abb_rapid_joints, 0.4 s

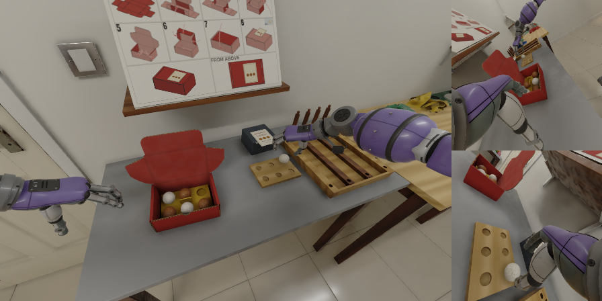R joints 88 65 -77 70 125 -42 -79, 585 -377 85, 28 -1 -96, 55 82 15, 65, tips 15 7 124, 24 87 125, 6 87 125, -10 41 66. L joints 131 74 -123 111 -58 42 126, 438 229 146, 2 -7 -100, -34 94 -8, 96, tips 15 12 123, 24 -106 124, 6 -106 125, -10 -40 67. Torso joints 440. Base. Head -15 42. Camera 164 -22 530, 72 -19 -67, -26 -97 0
T_ROB_R: MoveAbsJ [87.7,64.8,-76.9,69.8,124.8,-41.8,-78.7], vmax, fine, tool0;
T_ROB_R: g_MoveTo 64.5;
T_ROB_R: Set_thumb [14.9,7.1,124.4];
T_ROB_R: Set_index [24.0,86.6,125.4];
T_ROB_R: Set_middle [6.4,86.7,125.2];
T_ROB_R: Set_ring [-9.7,40.6,65.6];
T_ROB_L: MoveAbsJ [131.4,73.6,-122.9,110.7,-57.5,41.6,126.2], vmax, fine, tool0;
T_ROB_L: g_MoveTo 96.0;
T_ROB_L: Set_thumb [14.9,12.2,123.0];
T_ROB_L: Set_index [23.7,-105.8,124.1];
T_ROB_L: Set_middle [6.4,-106.0,125.0];
T_ROB_L: Set_ring [-9.9,-40.3,66.6];
Set_torso [439.7];
Set_base [0.0,0.0,0.0];
Set_head [-15.0,41.9];

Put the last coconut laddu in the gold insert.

T_ROB_R: MoveAbsJ [86.8,63.4,-75.3,66.2,126.5,-42.9,-82.6], vmax, fine, tool0;
T_ROB_R: g_MoveTo 64.4;
T_ROB_R: Set_thumb [15.0,7.8,124.4];
T_ROB_R: Set_index [23.6,86.6,125.4];
T_ROB_R: Set_middle [6.3,86.8,125.4];
T_ROB_R: Set_ring [-9.7,40.6,65.7];
T_ROB_L: MoveAbsJ [131.3,73.5,-122.9,110.6,-57.4,41.7,126.2], vmax, fine, tool0;
T_ROB_L: Set_thumb [15.0,12.4,122.5];
T_ROB_L: Set_index [23.7,-106.0,124.0];
T_ROB_L: Set_middle [6.4,-106.2,125.0];
T_ROB_L: Set_ring [-9.9,-40.3,66.5];
Set_base [0.0,-0.1,0.0];
